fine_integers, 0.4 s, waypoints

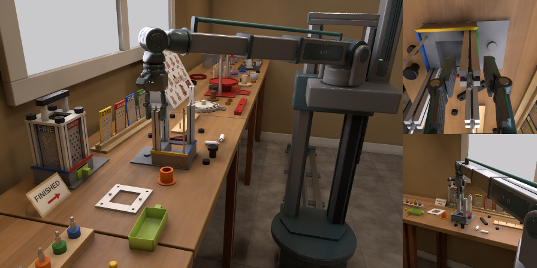R 639 -615 177, 0 0 -100, 2 -100 0, 34. Base. Camera 1564 -239 508, -90 -22 -37, -24 97 2
63867,-61452,17655,-31400,-341,-34,3421,0,0,0

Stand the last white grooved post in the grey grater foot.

63299,-61491,22463,-31397,-339,-30,3719,1,0,0
